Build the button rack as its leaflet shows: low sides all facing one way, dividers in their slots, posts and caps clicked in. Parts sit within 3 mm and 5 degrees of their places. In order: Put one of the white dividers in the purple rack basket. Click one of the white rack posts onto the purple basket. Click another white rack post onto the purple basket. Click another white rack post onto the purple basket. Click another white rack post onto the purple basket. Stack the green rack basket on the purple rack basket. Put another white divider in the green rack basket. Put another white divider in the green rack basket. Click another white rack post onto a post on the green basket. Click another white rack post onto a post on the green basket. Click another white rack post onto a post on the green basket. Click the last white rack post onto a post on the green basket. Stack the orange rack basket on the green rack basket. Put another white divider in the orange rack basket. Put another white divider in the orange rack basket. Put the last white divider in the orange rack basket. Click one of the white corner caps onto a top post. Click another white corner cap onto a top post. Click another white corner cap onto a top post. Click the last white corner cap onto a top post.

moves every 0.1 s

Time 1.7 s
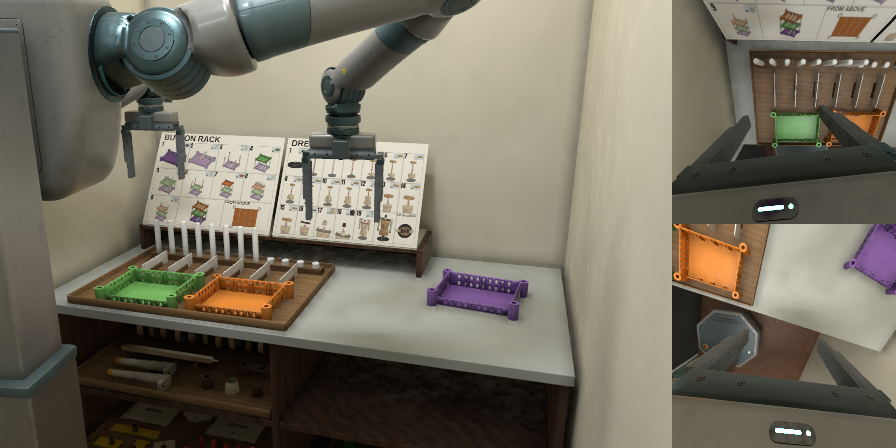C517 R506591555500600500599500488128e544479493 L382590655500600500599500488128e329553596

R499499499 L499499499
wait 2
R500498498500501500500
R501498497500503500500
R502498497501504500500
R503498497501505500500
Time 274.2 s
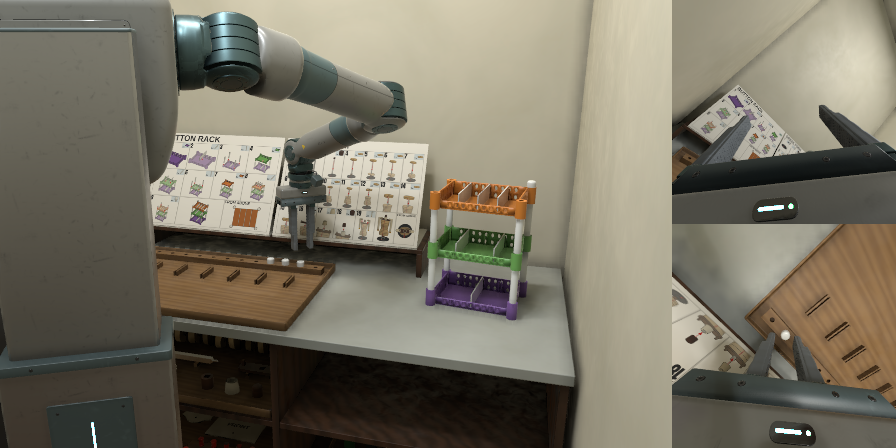C517 R478641655500600500409500459034e528538595 L357571615537463586538422450128e309609476

R494517500
R497509500
hold
hold
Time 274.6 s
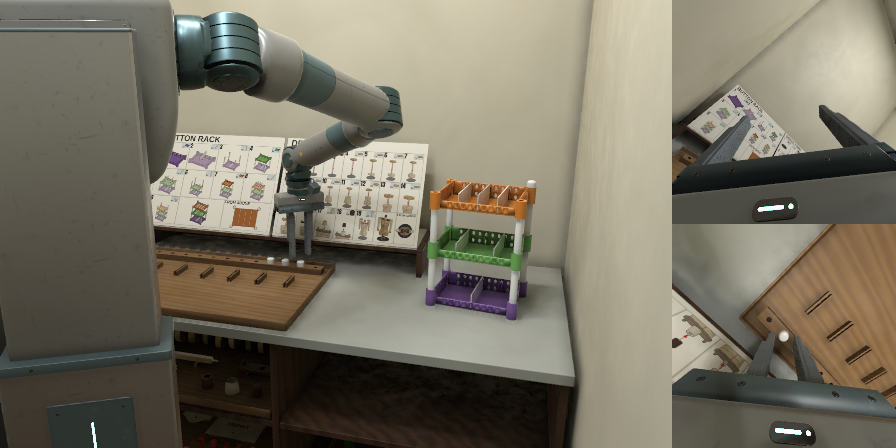C517 R477645655500600500408500460034e526540596 L357571615537463586538422450128e309609476

hold
R499505499
R499511499
R499516499
R500516500
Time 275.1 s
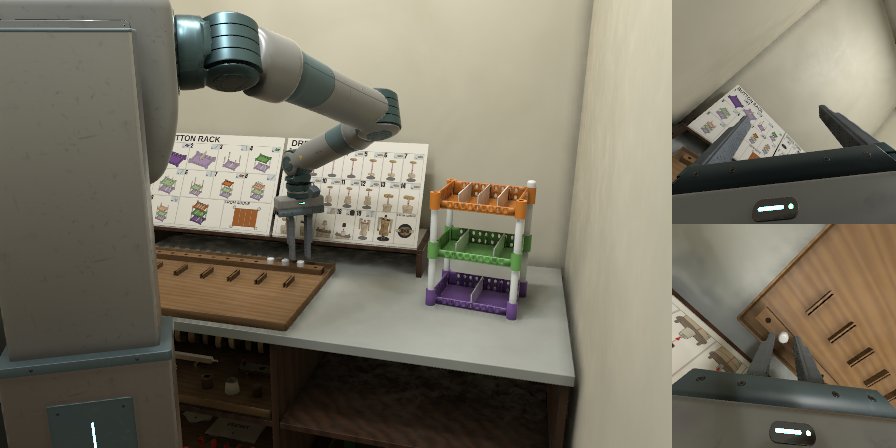C517 R477647655500600500408500460034e525542596 L357571615537463586538422450128e309609476

R500513500
R500509499
R499505499
hold
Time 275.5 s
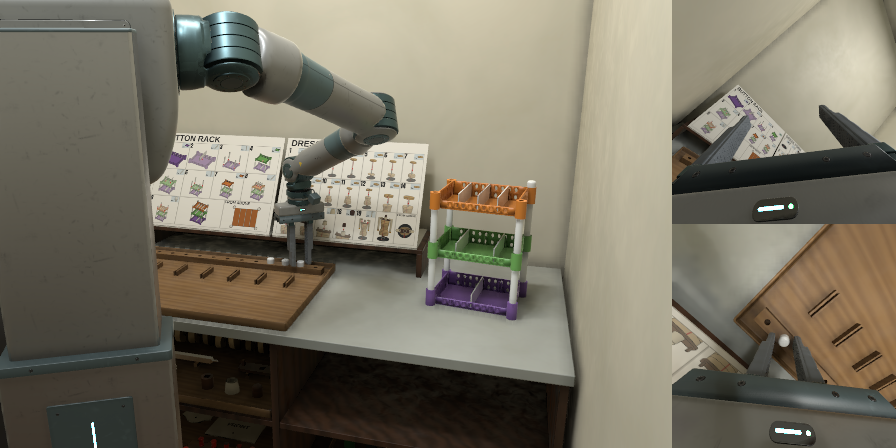C517 R477652655500600500408500460034e523544596 L357571615537463586538422450128e309609476

R499500499
R500499499501500500466
hold
hold
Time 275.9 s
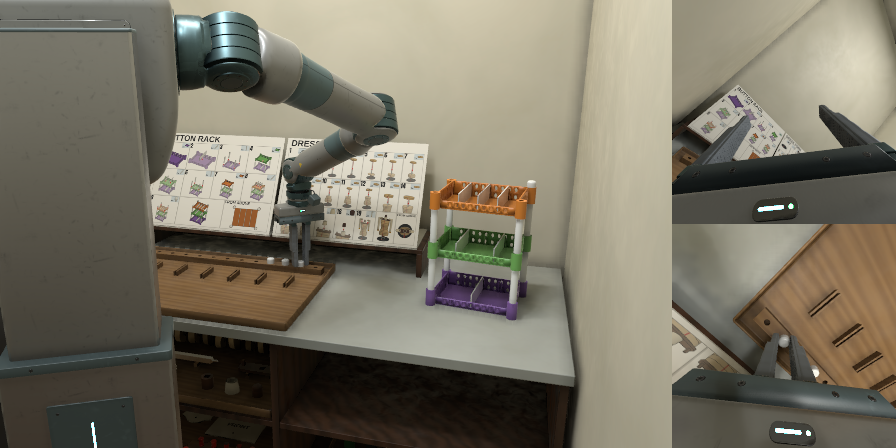C517 R477653655500600500408500460020e523544596 L357571615537463586538422450128e309609476

R499498499500500500500
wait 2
R499491499
R500482498
R502469498
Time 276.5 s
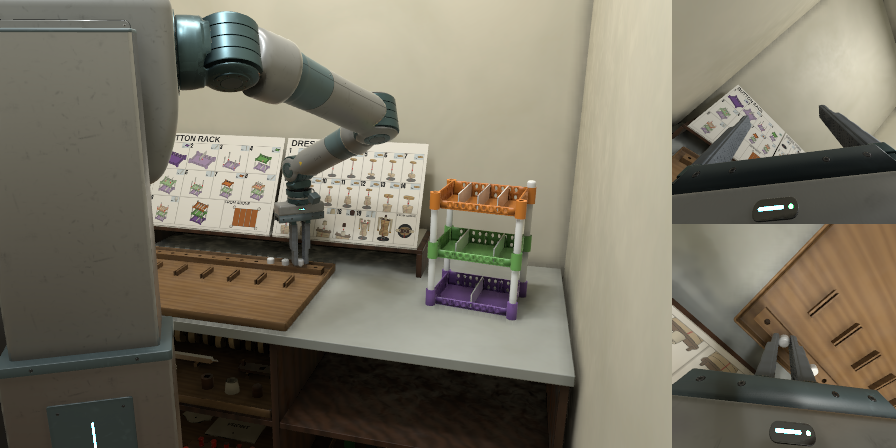C517 R477651655500600500408500460019e524543596 L357571615537463586538422450128e309609476

R506460495
R517455488
R530454480
R541457474
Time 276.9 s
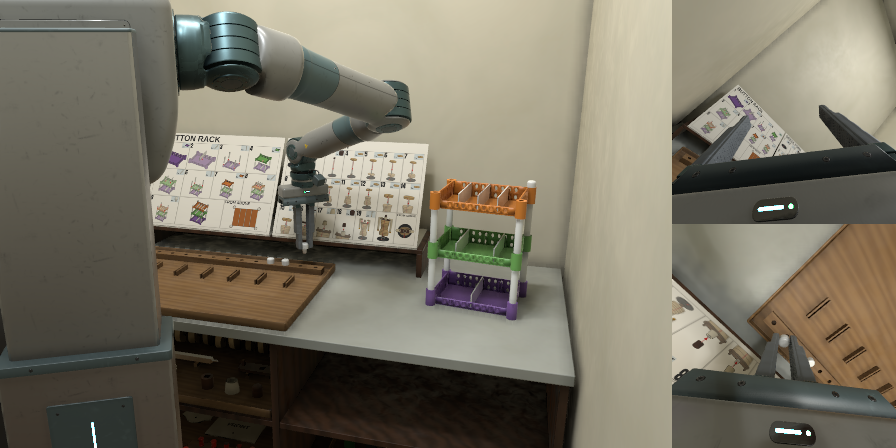C517 R482637653500600501408501460019e532536592 L357571615537463586538422450128e309609476

R546458471
R548460470
R548460470
R548460470
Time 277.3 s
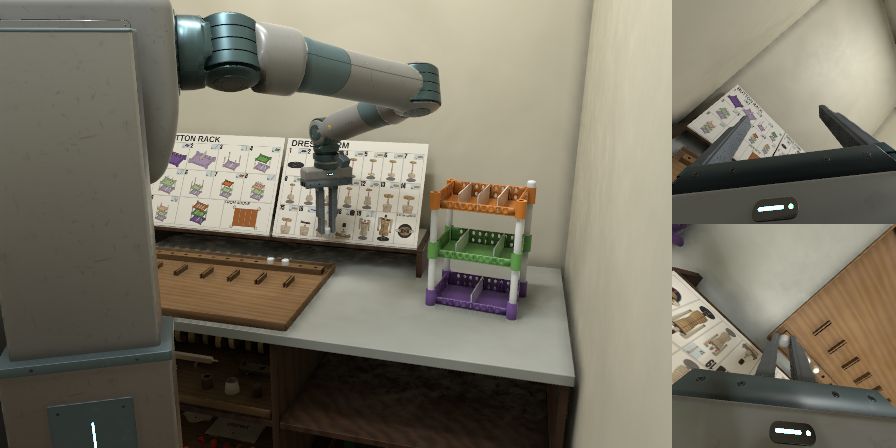C517 R498624644500600501408500460019e545526579 L357571615537463585538422450128e309609476

R548460469
R548460469
R548460470
R548461470
